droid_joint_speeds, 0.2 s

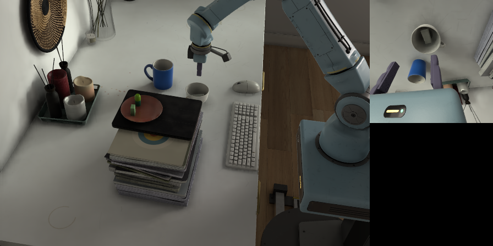R joints 25 40 -1 99 -12 48 -40, 539 -232 896, 0 1 -100, 0 100 1, 72. Torso joints 510. Base. Camera 426 976 1773, 9 -73 -68, -99 -16 3

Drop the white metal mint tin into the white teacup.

done
